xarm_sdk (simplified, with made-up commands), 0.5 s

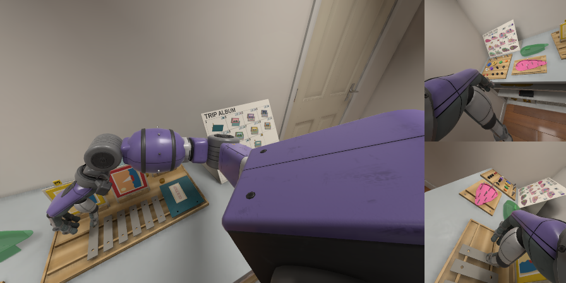R 541 -144 82, 2 2 -100, 66 75 2, 26, tips 15 27 125, 21 67 125, 4 67 125, -13 68 122. L 290 380 362, 0 0 -100, -100 0 0, 96, tips 15 12 123, 21 -106 124, 4 -106 125, -13 -107 122. Base. Head -65 30. Camera 140 -82 464, 36 -79 -50, -91 -42 0
right.set_servo_cartesian([540.6, -144.4, 81.6, 178.6, 0.1, 138.3])
right.set_gripper_position(227)
right.move_thumb(15.1, 26.5, 124.6)
right.move_index(20.6, 66.9, 125.1)
right.move_middle(4.2, 67.4, 125.4)
right.move_ring(-12.6, 68.0, 121.6)
left.set_servo_cartesian([290.2, 379.8, 361.7, -179.9, 0.2, -90.0])
left.set_gripper_position(850)
left.move_thumb(15.0, 12.0, 123.1)
left.move_index(21.1, -105.6, 124.2)
left.move_middle(4.0, -106.2, 125.3)
left.move_ring(-12.6, -106.9, 121.5)
base.move(0.0, 0.0, 0.0)
head.move(-65.2, 30.1)

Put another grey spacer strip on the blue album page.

right.set_servo_cartesian([537.2, -140.0, 63.5, 178.5, 0.2, 147.1])
right.set_gripper_position(226)
right.move_thumb(15.3, 26.4, 124.6)
right.move_index(20.6, 67.1, 125.1)
right.move_middle(4.0, 67.5, 124.9)
right.move_ring(-12.6, 68.3, 121.7)
left.set_servo_cartesian([290.0, 379.7, 361.8, -179.9, 0.2, -90.0])
base.move(-0.1, -0.1, 0.0)
